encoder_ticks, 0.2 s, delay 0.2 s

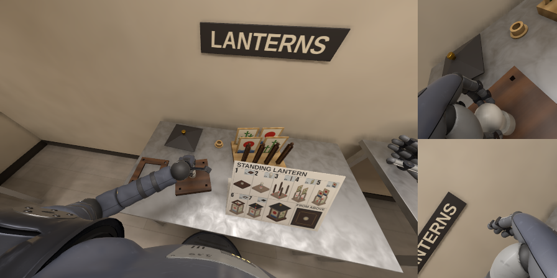R joints -12 21 56 134 81 -63 65, 410 -393 487, 66 75 -2, 75 -65 -8, 96, tips 15 -12 123, 21 106 124, 4 106 125, -13 107 122, -28 104 102. L joints 11 36 -47 114 -2 -76 66, 443 176 93, 0 0 -100, -98 -20 0, 37, tips 15 -18 124, 24 -69 125, 6 -71 125, -10 -40 63, -21 -39 58. Torso joints 838. Base. Head 12 50. Camera 125 16 764, 62 13 -77, 21 -98 0
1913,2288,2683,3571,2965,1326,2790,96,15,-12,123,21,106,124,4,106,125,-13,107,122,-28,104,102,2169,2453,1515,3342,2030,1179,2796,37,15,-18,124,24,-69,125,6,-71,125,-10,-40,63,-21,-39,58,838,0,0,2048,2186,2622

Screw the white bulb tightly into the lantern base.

1912,2287,2684,3568,2967,1326,2787,96,15,-12,123,21,106,124,4,106,125,-13,107,122,-28,104,102,2309,2630,1380,3302,2390,1533,2353,22,16,-30,123,23,-63,124,6,-65,124,-10,-40,59,-21,-40,55,838,0,0,2048,2184,2623
